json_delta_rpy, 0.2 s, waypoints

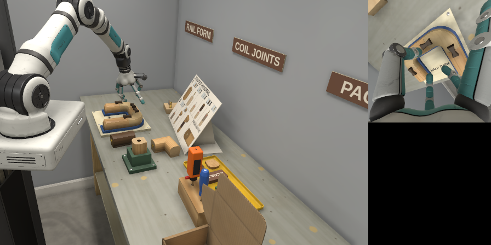R 261 668 950, 12 19 -98, -91 -38 -18, 60, tips 0 -39 146, 113 -37 129, 22 30 146, -22 30 147, -108 -35 134. Base. Camera 462 -739 1520, 6 89 -45, 100 -3 7

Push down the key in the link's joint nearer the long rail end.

{"arm": {"position": {"x": -4.2, "y": -19.3, "z": 31.6}, "rotation": {"roll": 7.1, "pitch": 0.0, "yaw": 0.5}, "grip": 0.49, "thumb": {"thumb_x": 0.0, "thumb_y": -9.0, "thumb_z": 0.0}, "middle": {"middle_x": 6.0, "middle_y": 8.0, "middle_z": 0.0}, "ring": {"ring_x": -6.0, "ring_y": 8.0, "ring_z": 0.0}, "little": {"little_x": -4.1, "little_y": -1.2, "little_z": -4.1}}, "base": {"forward": 0.1, "left": 0.0, "turn_left": 0.0}}
